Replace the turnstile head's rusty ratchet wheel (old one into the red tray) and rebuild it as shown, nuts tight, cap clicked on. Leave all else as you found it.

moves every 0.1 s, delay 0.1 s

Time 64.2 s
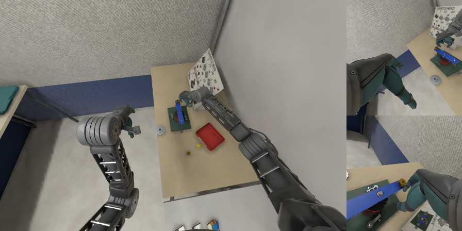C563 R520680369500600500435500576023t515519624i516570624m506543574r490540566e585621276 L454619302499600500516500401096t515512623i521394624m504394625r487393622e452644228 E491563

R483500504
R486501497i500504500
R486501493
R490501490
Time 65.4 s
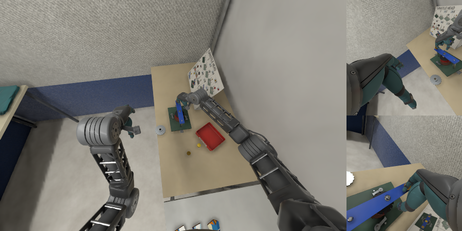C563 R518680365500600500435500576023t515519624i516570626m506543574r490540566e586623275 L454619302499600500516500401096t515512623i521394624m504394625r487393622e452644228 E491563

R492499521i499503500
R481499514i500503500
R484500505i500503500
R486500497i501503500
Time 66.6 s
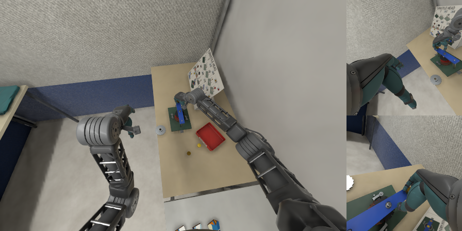C563 R513680364500600500434500575024t515519624i516572625m506543574r490540566e583622276 L454619302499600500516500401096t515512623i521394624m504394625r487393622e452644228 E491563

R527500512
R511499520i499502501
R491499521i500503500
R482500513
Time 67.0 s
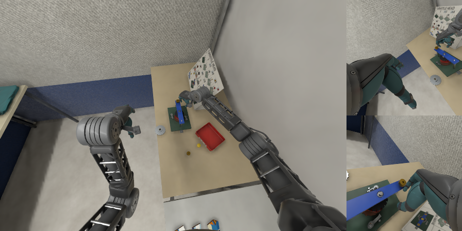C563 R519679370500600500435500576023t515519624i515572625m506543574r490540566e583620278 L454619302499600500516500401096t515512623i521394624m504394625r487393622e452644228 E491563

R484500504i500503500
R486500497
R486501493
R490502492
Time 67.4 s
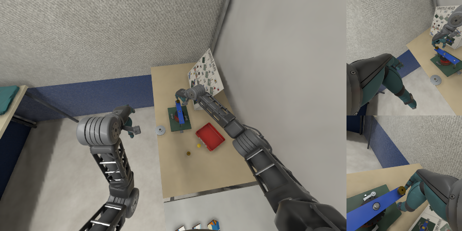C563 R513679371500600500435500576026t515519624i514578625m506543574r490540566e579619279 L454619302499600500516500401096t515512623i521394624m504394625r487393622e452644228 E491563

R496502491i501496500
R499501489i501495500
R500501488i501494500
R497501490i500493500
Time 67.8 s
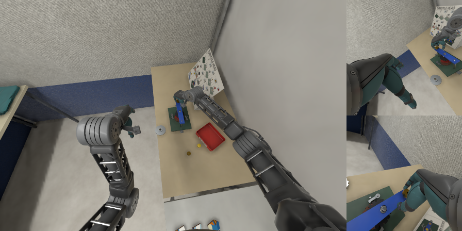C563 R511679368500600500435500576027t515519624i516578626m506543574r490540566e579621278 L454619302499600500516500401096t515512623i521394624m504394625r487393622e452644228 E491563

R495501499i499493500
R496501517
R498501528i499501500
R501501522i500503500
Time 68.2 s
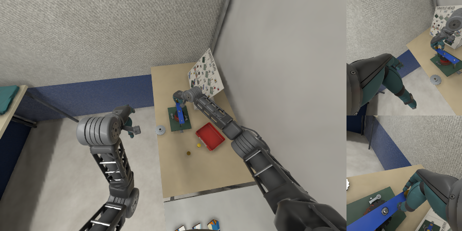C563 R510680370500600500435500576023t515519624i515571626m506543574r490540566e578621278 L454619302499600500516500401096t515512623i521394624m504394625r487393622e452644228 E491563

hold
hold
hold
Rt500503500i500496500
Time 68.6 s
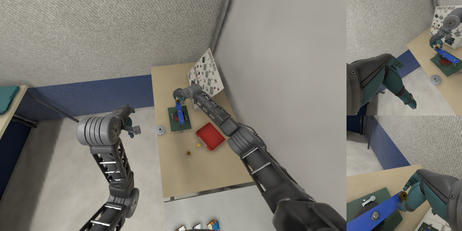C563 R510680374500600500435500576025t515519624i515574626m506543574r490540566e573618281 L454619302499600500516500401096t515512623i521394624m504394625r487393622e452644228 E491563

Rt500505500i500494500
R500500500t500505500i500494500
Rt500505500i500493500
Rt500504500i500493500
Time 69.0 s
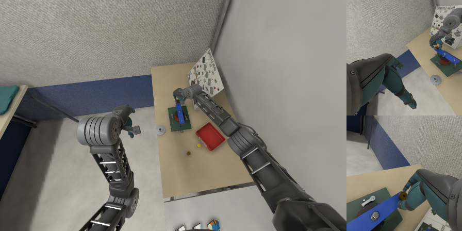C563 R510680374500600500435500576017t515524624i516569626m506543574r490540566e573618281 L454619302499600500516500401096t515512623i521394624m504394625r487393622e452644228 E491563

Rt500504500i500493500
Rt500499500i500493500
Rt500504499i500494498
Rt501512497i502489496m500500498r500500498
Rt502519495i503484494m500500497r500500497
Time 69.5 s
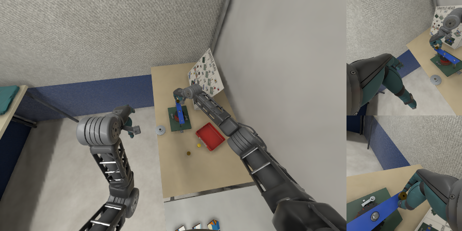C563 R510680374500600500435500576013t515525624i515563626m506543574r490540566e573618281 L454619302499600500516500401096t515512623i521394624m504394625r487393622e452644228 E491563

Ri503483494
Rt501518495m500500497r500500497
R500498500m500500497r500500497
Rt502517495i502483494m500500497
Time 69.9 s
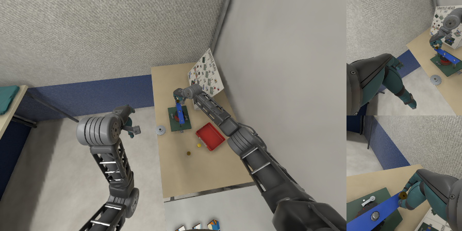C563 R510680374500600500435500576011t515527624i516562626m506544570r490540562e573618281 L454619302499600500516500401096t515512623i521394624m504394625r487393622e452644228 E491563

R500497500m500500497r500500497
R500496500
R500495501m500500497r500501497
R500493501
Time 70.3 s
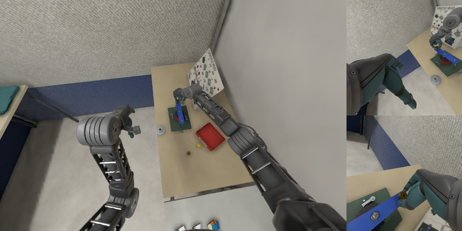C563 R510679374500600500435500576011t515527624i515562626m506544567r490540559e573618281 L454619302499600500516500401096t515512623i521394624m504394625r487393622e452644228 E491563

R500490500i503482494m500500497r500501498
R501482497500499500500
R502475494500498500500
R505477484500495500500m500501499r500501499
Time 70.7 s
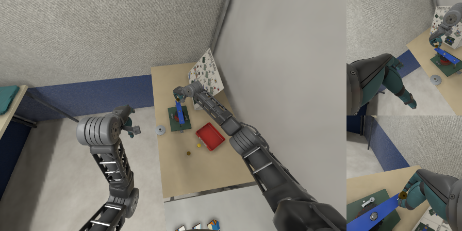C563 R510674373500600500434500575011t516527624i516562626m506544564r490541557e575617281 L454619302499600500516500401096t515512623i521394624m504394625r487393622e452644228 E491563

R509485473500491500500
R513495461499487500500e539507484
R515499453499484500500e542506481
R517502449499482500500
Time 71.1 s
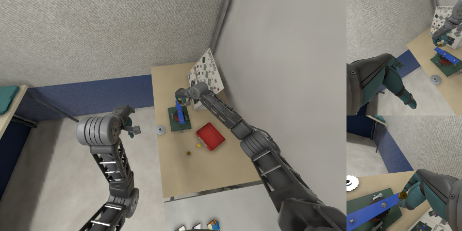C563 R514669362500600500425500566011t516527624i516562626m506545563r490542556e586619278 L454619302499600500516500401096t515512623i521394624m504394625r487393622e452644228 E491563

R517505447499482500500
R517510447499482500500
R516515448500482500500
R516520450499483501500
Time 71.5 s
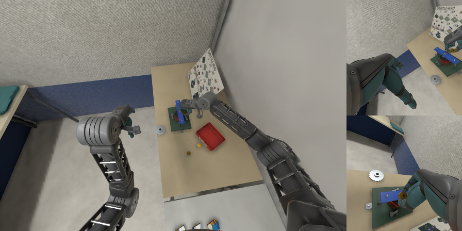C563 R521671341501600500411500546011t516527624i516562626m506545563r490542556e603621268 L454619302499600500516500401096t515512623i521394624m504394625r487393622e452644228 E491563

R515524452499483501500
R514527454499484500500
R514529455500485500500
R513534459499486500500
